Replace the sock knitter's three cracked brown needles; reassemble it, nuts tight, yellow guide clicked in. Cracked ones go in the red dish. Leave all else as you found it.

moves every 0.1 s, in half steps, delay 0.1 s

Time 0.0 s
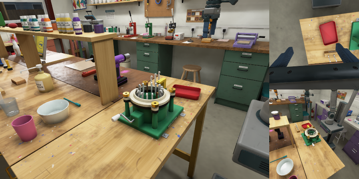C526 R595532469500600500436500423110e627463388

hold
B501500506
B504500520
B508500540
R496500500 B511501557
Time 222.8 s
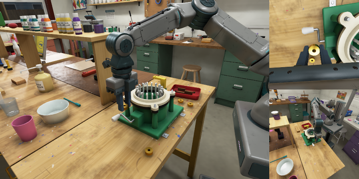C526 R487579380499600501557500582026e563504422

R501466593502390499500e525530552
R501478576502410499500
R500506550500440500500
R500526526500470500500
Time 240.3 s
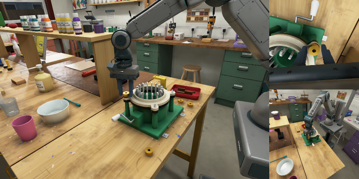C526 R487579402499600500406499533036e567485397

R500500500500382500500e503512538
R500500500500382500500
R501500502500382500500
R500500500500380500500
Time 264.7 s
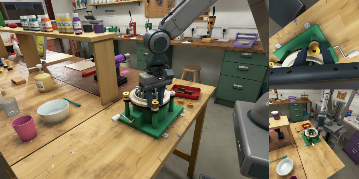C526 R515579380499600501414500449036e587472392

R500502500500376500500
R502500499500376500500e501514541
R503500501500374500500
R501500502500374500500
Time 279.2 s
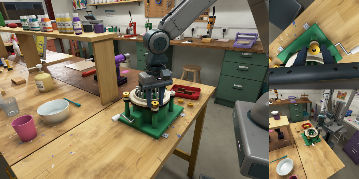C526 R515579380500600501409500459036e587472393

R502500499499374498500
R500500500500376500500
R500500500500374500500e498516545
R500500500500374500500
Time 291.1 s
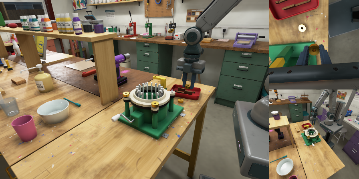C526 R558581420500600501585501447026e612463386

R453472473500382500500
R453472473498382501500
R453472473498382501500
R453472473500384500500
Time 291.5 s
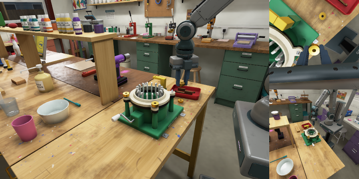C526 R548575414500600501597500526026e611463385

R456480474500390500500
R462490477500404500500
R475512487500436500500
R489528494500468500500
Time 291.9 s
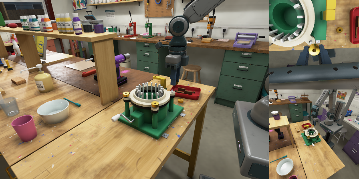C526 R539571409500600501552500585026e609464387

R498524496
R499510498
hold
hold
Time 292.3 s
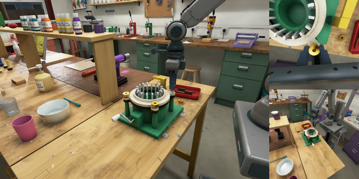C526 R538575408500600501539499592026e606465390

hold
R501502502
R500506500
R500510500
R500512500
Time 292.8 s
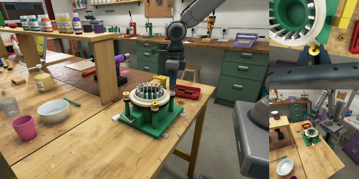C526 R538576408500600501540499592026e606465391

R500512500
R500512500
R500508500
hold
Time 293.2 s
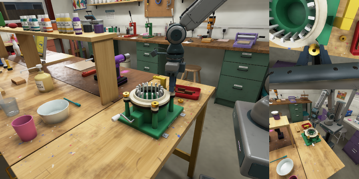C526 R537578408500600501540499592026e605466392

hold
R500502500500546500500
R500502500500592500500
R500504500500618500500
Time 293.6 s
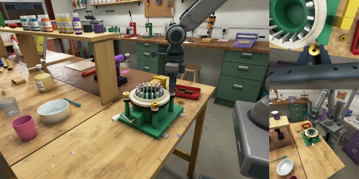C526 R538579408500600501548500588026e605466392

R500504500500620500500
R500504500500620500500
R500504500500620500500
R500504500500622500500
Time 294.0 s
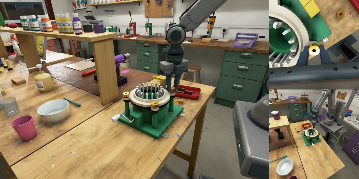C526 R538579408500600500597500525026e603465389

R500504500500622500500
R500504500500622500500
R500504500500620500500
R500504500500620500500
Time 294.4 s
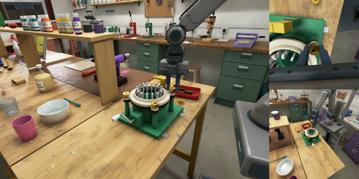C526 R538579408500600500583500445026e603465387

R500504500500620500500
R500504500500622500500
R500504500500622500500
R500504500500622500500
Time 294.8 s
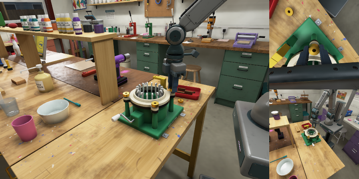C526 R538579408499600500515500401026e602465385

R500504500500620500500
R500504500500620500500
R500504500500622500500
R500504500499622498500
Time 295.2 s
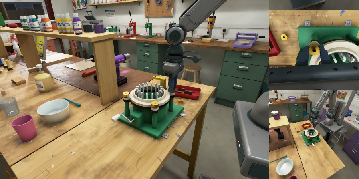C526 R538579408499600500437500422026e601465384

R500504500499620498500
R500504500500620500500
R500504500500622500500
R500504500500622500500
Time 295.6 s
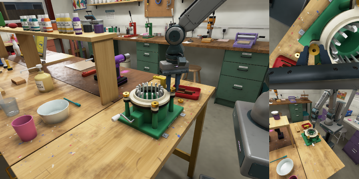C526 R537579408499600500400499494026e601465382

R500504500500620500500
R500504500500620500500
R500504500500614500500e496500502
R500504500500576500500
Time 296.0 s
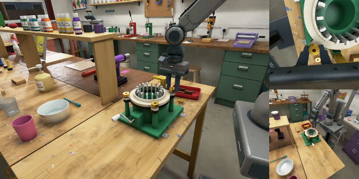C526 R537579408499600500429499570026e600465381

hold
hold
hold
R500504500499500498510
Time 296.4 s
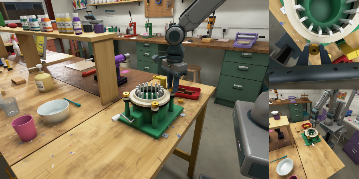C526 R537579408499600500456500590026e600465381

hold
hold
hold
R502500499500476500500
